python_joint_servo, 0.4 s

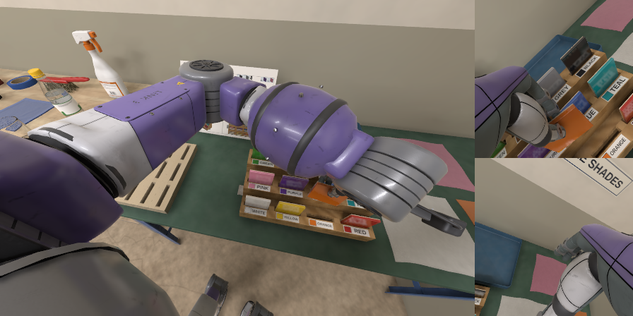R joints 131 52 -57 88 -102 109 -149, 502 -287 542, 0 0 -100, 100 0 0, 96, tips 15 -12 123, 21 106 124, 4 106 125, -13 107 122. L joints 103 10 -90 120 45 -103 104, 396 -84 203, 1 -2 -100, -100 2 -1, 2, tips 16 -37 125, 21 -56 125, 4 -54 125, -13 -52 121. Torso joints 465. Base. Head 28 52. Camera 137 35 545, 54 29 -79, 47 -88 0
right.servo_j([2.290, 0.899, -0.988, 1.538, -1.784, 1.894, -2.594])
right.gripper.move(0.096)
right.move_thumb(0.015, -0.012, 0.123)
right.move_index(0.021, 0.106, 0.124)
right.move_middle(0.004, 0.106, 0.125)
right.move_ring(-0.013, 0.107, 0.122)
left.servo_j([1.805, 0.173, -1.572, 2.102, 0.786, -1.796, 1.819])
left.gripper.move(0.002)
left.move_thumb(0.016, -0.037, 0.125)
left.move_index(0.021, -0.056, 0.125)
left.move_middle(0.004, -0.054, 0.125)
left.move_ring(-0.013, -0.052, 0.121)
torso.move(0.465)
base.move(0.000, 0.000, 0.000)
head.move(0.488, 0.908)

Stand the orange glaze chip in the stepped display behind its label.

right.servo_j([2.287, 0.901, -0.988, 1.540, -1.783, 1.892, -2.593])
left.servo_j([1.724, 0.004, -1.694, 1.896, 0.706, -1.823, 1.980])
left.gripper.move(0.001)
left.move_thumb(0.016, -0.059, 0.117)
left.move_index(0.020, -0.043, 0.120)
left.move_middle(0.005, -0.049, 0.122)
left.move_ring(-0.012, -0.050, 0.121)
head.move(0.485, 0.908)
